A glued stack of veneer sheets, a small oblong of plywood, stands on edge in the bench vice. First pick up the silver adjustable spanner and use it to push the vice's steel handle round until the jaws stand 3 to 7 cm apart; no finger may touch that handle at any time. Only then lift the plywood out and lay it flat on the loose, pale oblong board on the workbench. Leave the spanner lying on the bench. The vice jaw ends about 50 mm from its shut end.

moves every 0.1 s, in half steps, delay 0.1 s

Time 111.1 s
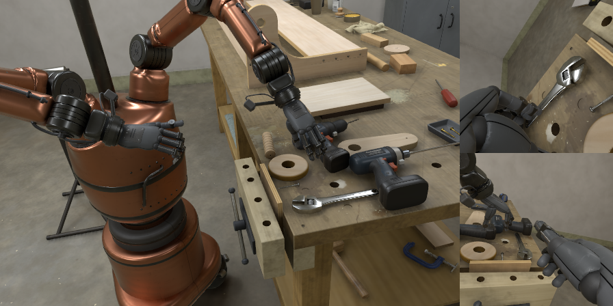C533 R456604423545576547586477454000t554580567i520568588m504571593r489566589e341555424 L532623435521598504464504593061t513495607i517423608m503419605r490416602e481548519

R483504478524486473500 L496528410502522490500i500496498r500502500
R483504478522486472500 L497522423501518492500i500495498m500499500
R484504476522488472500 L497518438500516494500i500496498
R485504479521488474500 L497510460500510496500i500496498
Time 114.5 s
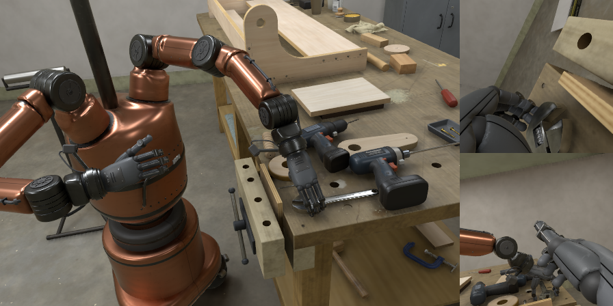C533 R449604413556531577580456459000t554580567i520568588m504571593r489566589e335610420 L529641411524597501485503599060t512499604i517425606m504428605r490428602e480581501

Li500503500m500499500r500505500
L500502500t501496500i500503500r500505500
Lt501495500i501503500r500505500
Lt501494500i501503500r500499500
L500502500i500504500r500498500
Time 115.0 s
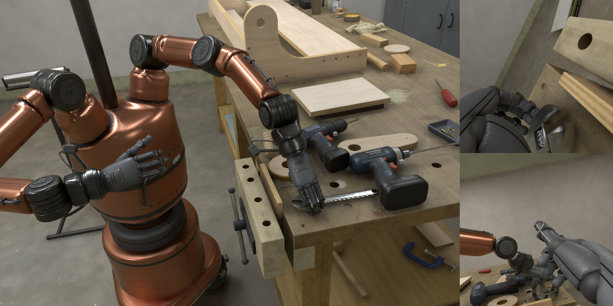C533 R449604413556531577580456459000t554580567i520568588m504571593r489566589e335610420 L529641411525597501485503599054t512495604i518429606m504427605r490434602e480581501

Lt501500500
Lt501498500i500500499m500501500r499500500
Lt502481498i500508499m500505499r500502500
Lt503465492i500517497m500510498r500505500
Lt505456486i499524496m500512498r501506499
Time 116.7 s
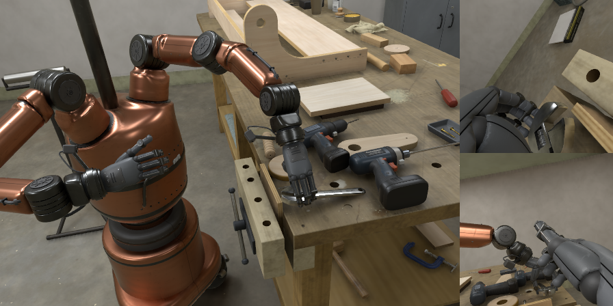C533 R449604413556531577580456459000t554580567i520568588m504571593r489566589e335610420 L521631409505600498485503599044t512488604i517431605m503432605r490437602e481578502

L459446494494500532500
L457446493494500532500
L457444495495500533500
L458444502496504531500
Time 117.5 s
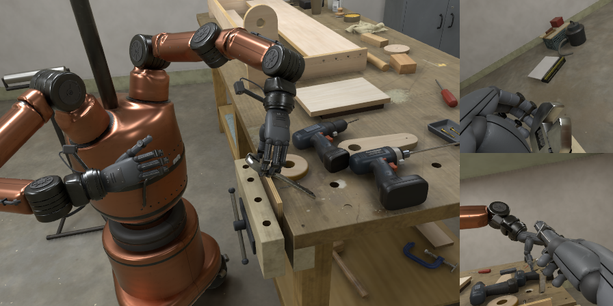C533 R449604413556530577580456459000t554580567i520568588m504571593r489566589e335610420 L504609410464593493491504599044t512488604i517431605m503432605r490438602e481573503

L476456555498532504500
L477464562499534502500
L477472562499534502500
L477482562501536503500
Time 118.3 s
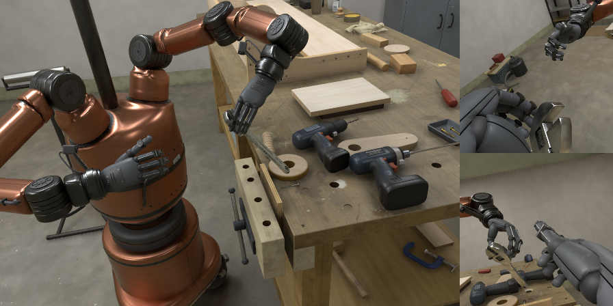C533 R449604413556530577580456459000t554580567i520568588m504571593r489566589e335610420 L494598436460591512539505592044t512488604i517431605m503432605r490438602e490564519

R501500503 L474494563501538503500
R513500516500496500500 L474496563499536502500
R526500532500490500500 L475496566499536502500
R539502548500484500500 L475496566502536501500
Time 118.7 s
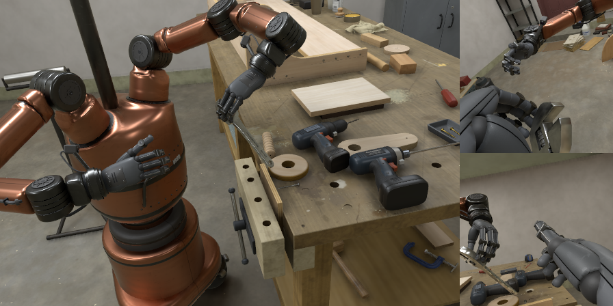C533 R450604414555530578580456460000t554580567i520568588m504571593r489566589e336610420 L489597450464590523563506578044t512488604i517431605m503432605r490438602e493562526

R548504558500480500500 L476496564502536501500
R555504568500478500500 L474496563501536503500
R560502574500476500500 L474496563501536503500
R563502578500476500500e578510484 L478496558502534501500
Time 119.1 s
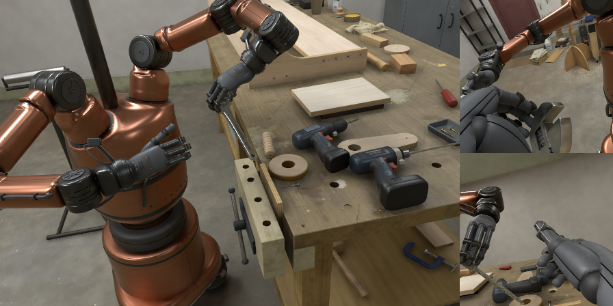C533 R460605426544530585585456472000t554580567i520568588m504571593r489566589e346611416 L484597464470590532581506558044t512488604i517431605m503432605r490438602e494560533

R565502578500476500500 L482496549500530500500
R565504578500476500500 L484496539500524500500
R563504578500476500500 L487498531500518500500
R558504571500478500500 L492498519t503457483i500529493m501514496r500503500
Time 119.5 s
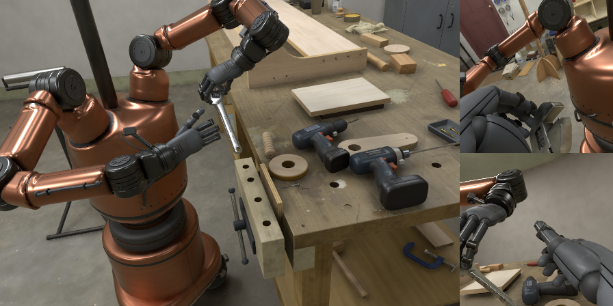C533 R473606444527530591589456488000t554580567i520568588m504571593r489566589e364612413 L480597475478589539592506538044t512488604i517431605m503432605r490438602e495557537

R550502563500480500500
R540502551500484500500 L498496499500500500500
R532500539500488500500
R517500522 Lt506457483r500505499
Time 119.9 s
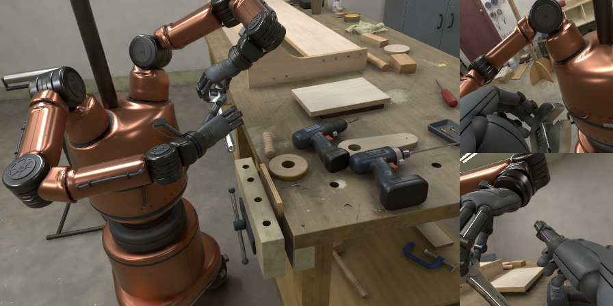C533 R484607457513530594590456502000t554580567i520568588m504571593r489566589e381612413 L479597478479589540594506535044t510488604i519431605m504432605r490437602e495557538

R505500509500498500500
hold
R498498499
Lt507457483
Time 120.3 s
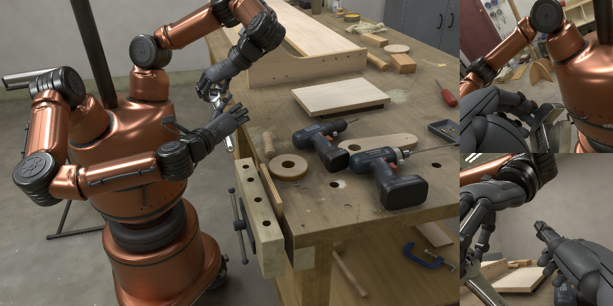C533 R486607460510530595590456505000t554580567i520568588m504571593r489566589e384612414 L479597478479589540594506535044t510488604i519431605m504432605r489437602e495557538

hold
R498498499
hold
hold
hold
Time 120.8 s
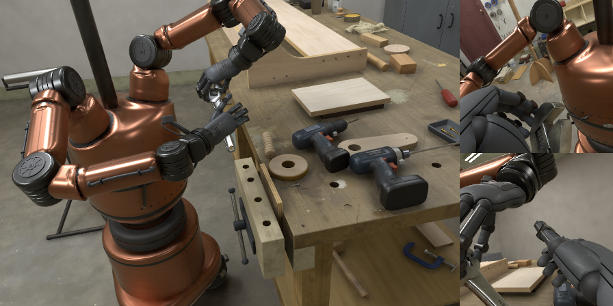C533 R486607460510530595590456504000t554580567i520568588m504571593r489566589e384612414 L479597478479589540594506535044t511488604i519431605m504432605r489437602e495557538

R502504512502500501500 Lt507457483
R504512523504500502500
R502518531503500503500
R499520534505500504500
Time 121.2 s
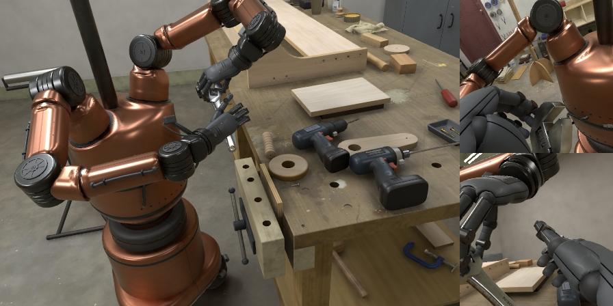C533 R487609463510529595590457504000t554580567i520568588m504571593r489566589e385613414 L479597478479589540594506535044t512488604i519431605m504432605r489438602e495557538

R497522540505500504500 Lr500503500
R494526541i499489494m500488494r501488494e496528509
R490526539502500501500e494526509
R488522534502500501500i499489494m500488493r501489493e493520506 Lr499500500
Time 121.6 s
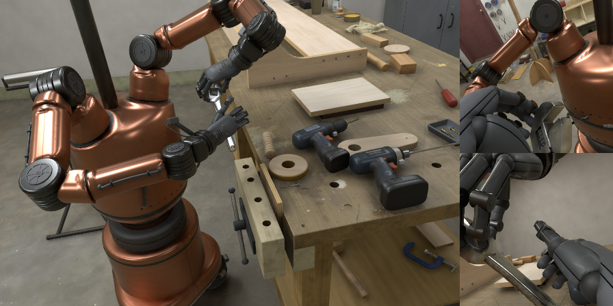C533 R486614471509526596591459503000t554580567i519561584m504564590r489559586e385617415 L479597478479589540594506535044t512488604i519431605m504432605r489438603e495557538

R489518526i500491493m500490492r500491492
R490514520i500492492m500492491r500492491
R492510514i500494492m500493491r500493491 Lr501501499
R495508511i500495491m500494491r500495491
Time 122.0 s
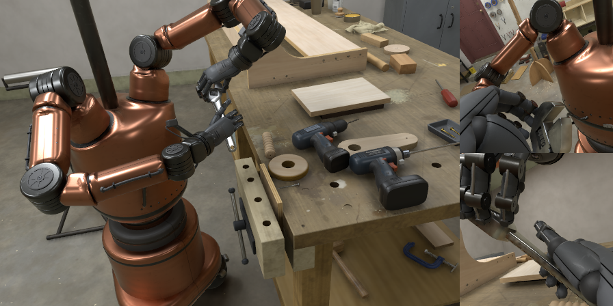C533 R484618477509526596591459502000t554580567i519550575m504551579r489547575e383621416 L479597478479589540594506535044t512488604i519431605m504432605r488438602e495557538

Ri500495491m500494490r501495491 Lr501503499
Ri500495491m500494490r500495490 Lr501506499
Ri500495491m500495490r500495490
Ri500496493m501496492r500497492
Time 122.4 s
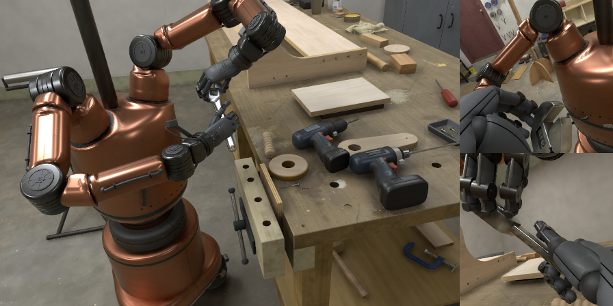C533 R484618478509526596591459502000t554580567i519543562m504543565r490540561e383621417 L479597478479589540594506535044t513488604i519431605m504432605r489438602e495557538

Ri501500500m501500500r500501500 Lr500504499
Rt499500500i500500499m500500499r500500499
Ri500500498m500500498r500500499
Rr500500498
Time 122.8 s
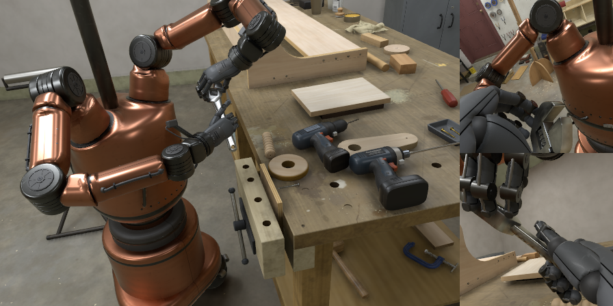C533 R484618478509526596591459502000t553581567i519542560m505542562r490540559e383621417 L479597478479589540594506535044t513488604i519431605m504432605r489438602e495557538

Ri500500497m500500497r500500497
Ri500500497m500500497
Ri500500496m500500496r500500497
Rt501500500m500500496r500500497
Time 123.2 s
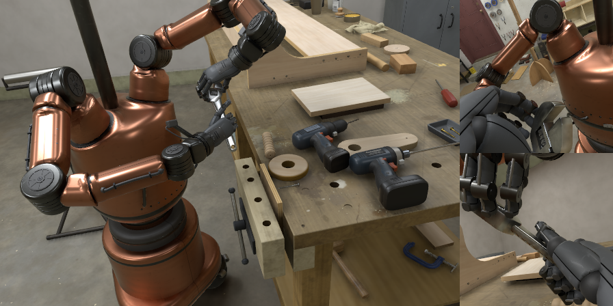C533 R484618478509526596591459502000t553581567i519541557m505542558r490540555e383621417 L479597478479589540594506535044t513488604i519431605m504432605r489438602e495557538

Ri500500496m500500496r500500497
R498500499m500501496r500500497
Rr500500497
Ri500500496m500501496r500501497
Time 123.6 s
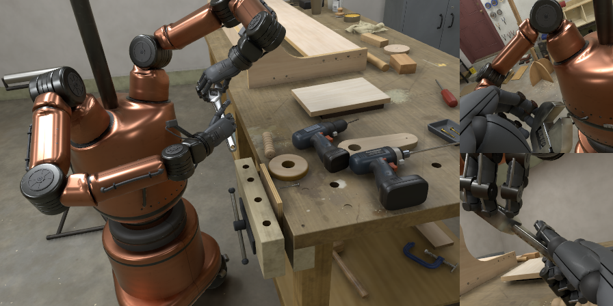C533 R484618478509526596591459502000t554580567i519540556m505542554r490540551e383621417 L479597478479589540594506535044t513488604i519431605m504432605r489438602e495557538

Rr500501497
Rm500501496
Rr500501497
Rm500501496
Rr499501497
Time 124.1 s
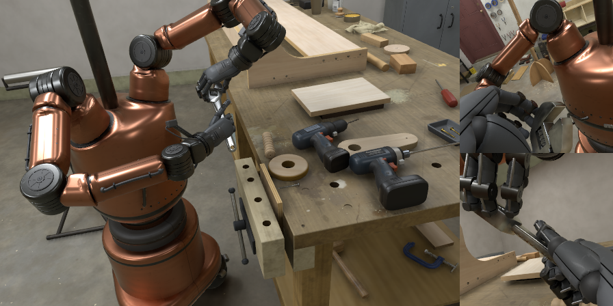C533 R484618478509526596591459502000t555580567i519540555m505541552r490539549e383621417 L479597478479589540594506535044t513488604i519431605m504432605r489438602e495557538

hold
Ri500500496m500501496r500501497
Rr500501497
Rr500501497
Rr500501497
Rr500501497
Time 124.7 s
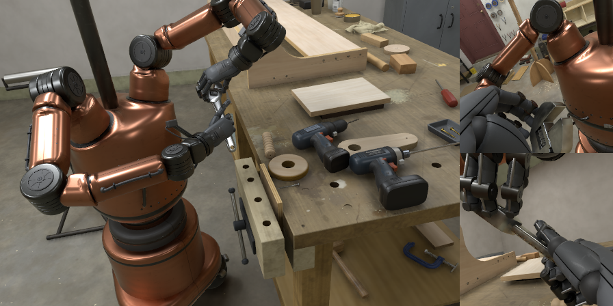C533 R484618478509526596591459502000t555580567i519540554m505540551r490538546e383621417 L479597478479589540594507535044t512488604i519431605m504432605r489438602e495557538

hold
Rr500501497
hold
L499498502t503466490i498522496m500511497r501503500
Rr500501497 Lt501488498i499508499m500504499r500501500
Lt500501500i500499500m500499500r500499500
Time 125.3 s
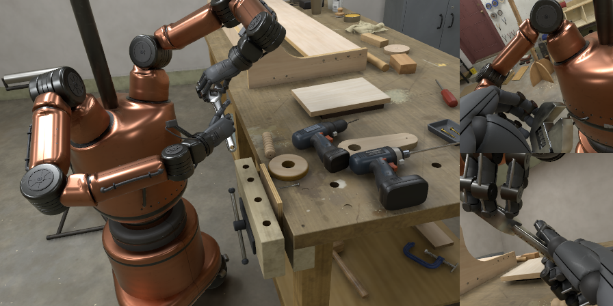C533 R484619478509526596591459502000t555580566i519540554m505540551r490537544e383621417 L479597478479589540594507535045t512489604i518430605m504432605r489438602e495557538

Lt500503500i501497500m500497500r500496500
Rm500501496 Lt500504499i501495500m500495500r500494500
Rr499502497 Lt501516499i500485500m500484500r500483500
Lt501514499i499489500m500487500r500484500
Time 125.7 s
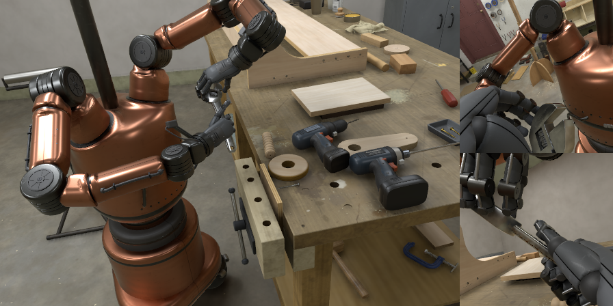C533 R484619478509526596591459502000t555580566i519539554m504540550r490536543e383622417 L479597478479589540594506535061t512496604i519421606m504424606r489430602e495556538

Ri500501496 Lt501507500i499497499m500495499r501489500
Rr500502497 Lt500499501i499504500
hold
Ri501501496 Lt500498500m500501500
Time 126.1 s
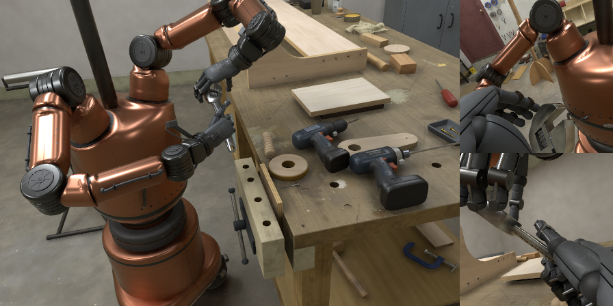C533 R484619478509526596591459502000t555581566i519539553m504539549r489536542e383622417 L479597478479589540594506535072t513503604i518419605m504419605r490419602e495556538

Rm500502496 Lt500499500
hold
Ri500501496 L500498500
L502486494
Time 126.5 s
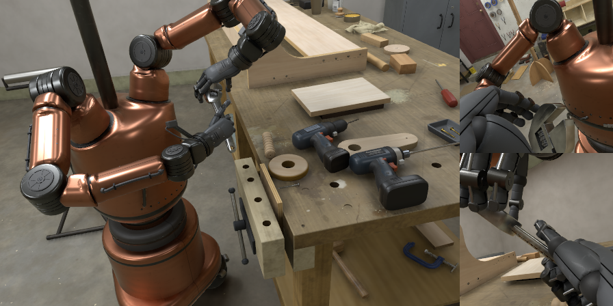C533 R484619478509526596591459502000t555581566i519539553m504539549r489536542e383622417 L479597478479589540594506535070t513502605i518420606m504419605r490419602e495556538

L506474490
Rm500502496 L508468486501496498500
R498498499 L510470487502492496500i500499500m500501500r500501500
R492500488500504504500 L513474490502486494500t500493501i500503501m500503501
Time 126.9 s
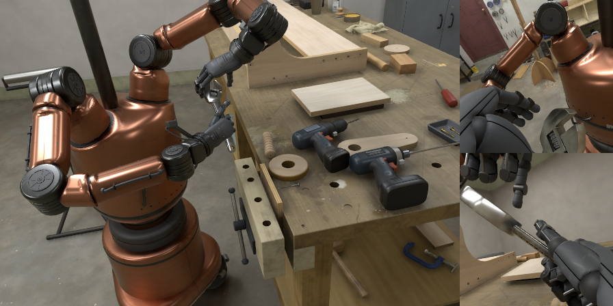C533 R484619478509526596591459502000t555581566i519539553m504539549r489536542e383622417 L480591475479589540593505536070t513502605i518420606m504419605r490419602e494556536

R484500476498510510500r500502497 L516480493503480493500t500497500i500503500m500502500r500502500
R478502463496514516500 L517490496506474491500t500487501i500506501m500504500
R472504452497516518500 L517498500506468490500t500500499i500501499m500502500r500503500
R468506442497520523500 L516504502505466487500t500495500i500501500m500503500
